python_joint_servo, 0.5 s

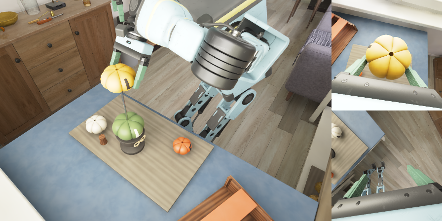R joints 121 60 -61 125 -67 116 -109, 362 -282 361, 1 0 -100, 0 -100 0, 110. L joints 145 37 -96 124 -95 100 111, 463 177 352, 49 26 -83, 46 -89 -1, 98. Torso joints 418. Base. Camera 547 714 759, -26 -64 -73, -92 39 -1
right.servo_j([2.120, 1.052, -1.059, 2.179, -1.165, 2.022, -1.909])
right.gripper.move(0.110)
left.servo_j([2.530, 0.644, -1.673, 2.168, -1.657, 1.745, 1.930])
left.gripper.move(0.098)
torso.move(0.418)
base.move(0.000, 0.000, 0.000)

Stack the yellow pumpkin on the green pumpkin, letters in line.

left.servo_j([2.380, 0.634, -1.821, 2.257, -1.878, 1.651, 2.070])
left.gripper.move(0.089)
